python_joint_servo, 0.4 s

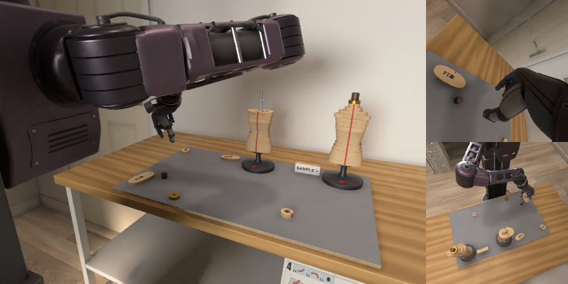R joints 100 37 -110 130 51 -50 42, 422 -3 137, 21 -10 -97, 45 89 0, 29, tips 13 11 105, 13 68 106, 5 37 62, -8 33 55, -18 33 50. Torso joints 661. Base. Camera -207 -421 360, 87 37 -31, 39 -92 -1
arm.servo_j([1.743, 0.647, -1.928, 2.265, 0.887, -0.880, 0.725])
arm.gripper.move(0.029)
arm.move_thumb(0.013, 0.011, 0.105)
arm.move_index(0.013, 0.068, 0.106)
arm.move_middle(0.005, 0.037, 0.062)
arm.move_ring(-0.008, 0.033, 0.055)
arm.move_little(-0.018, 0.033, 0.050)
torso.move(0.661)
base.move(0.000, 0.000, 0.000)

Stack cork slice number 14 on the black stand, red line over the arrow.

arm.servo_j([1.538, 0.455, -1.964, 2.310, 0.547, -0.987, 0.770])
arm.gripper.move(0.034)
arm.move_thumb(0.013, 0.008, 0.105)
arm.move_index(0.013, 0.072, 0.106)
arm.move_middle(0.005, 0.036, 0.062)
arm.move_ring(-0.008, 0.034, 0.055)
arm.move_little(-0.018, 0.033, 0.051)
